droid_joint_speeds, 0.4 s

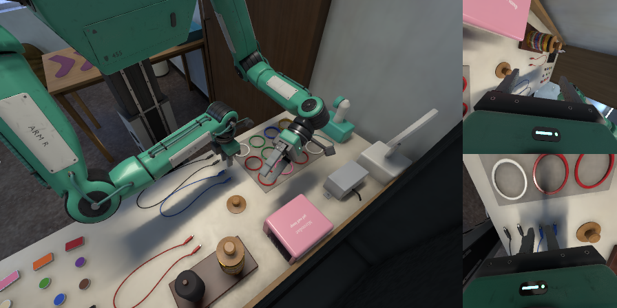R joints 25 8 -86 100 25 -93 6, 268 84 864, 1 0 -100, 99 -15 1, 24. L joints 3 19 -18 102 77 -75 17, 461 69 987, 1 -88 -47, 0 -47 88, 86. Torso joints 872. Base. Camera 634 -213 1479, -47 42 -78, 70 71 -5

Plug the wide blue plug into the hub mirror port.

[-0.03, 0.07, -0.03, -0.05, -0.03, 0.12, -0.04, 0.78, 0.00, 0.00, 0.00, 0.00, 0.00, 0.00, 0.00, 0.22, 0.000, 0.000, 0.000, 0.000]
